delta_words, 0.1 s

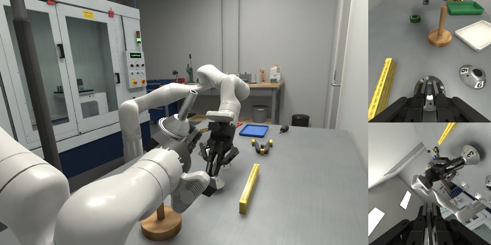R 7 167 475, 36 1 93, -58 79 22, 9. L 72 301 606, -36 71 -61, -86 0 51, 12. Camera 365, -1 25 97, 100 5 0

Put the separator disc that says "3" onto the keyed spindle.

R up 1 tipaway 0 close 8 L right 1 up 35 near 5 tipaway 1 ccw 2 tipleft 1 open 1
